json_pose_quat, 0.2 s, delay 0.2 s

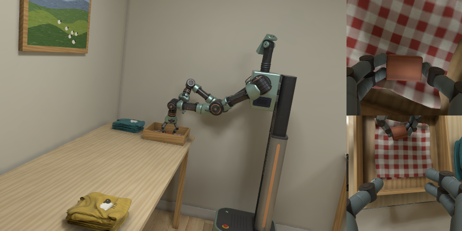R 636 -120 202, 20 47 -86, 97 0 23, 59, tips 0 -39 146, 12 37 147, -12 38 147. L 658 47 54, 8 -29 -95, -96 -28 0, 45, tips 0 31 145, 12 -31 147, -12 -31 146. Base. Camera 212 2328 646, 18 -96 -19, -97 -21 12
{"right": {"position": [0.636, -0.120, 0.202], "rotation": [0.091, -0.662, -0.701, -0.247], "gripper": 0.059, "thumb": [0.000, -0.039, 0.146], "index": [0.012, 0.037, 0.147], "middle": [-0.012, 0.038, 0.147]}, "left": {"position": [0.658, 0.047, 0.054], "rotation": [0.094, 0.790, -0.594, 0.124], "gripper": 0.045, "thumb": [0.000, 0.031, 0.145], "index": [0.012, -0.031, 0.147], "middle": [-0.012, -0.031, 0.146]}, "base": [0.000, 0.000, 0.000]}

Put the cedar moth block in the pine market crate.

{"right": {"gripper": 0.060, "index": [0.012, 0.038, 0.147]}, "left": {"position": [0.658, 0.048, 0.051], "gripper": 0.030, "thumb": [0.000, 0.016, 0.141], "index": [0.012, -0.019, 0.143], "middle": [-0.012, -0.019, 0.143]}}
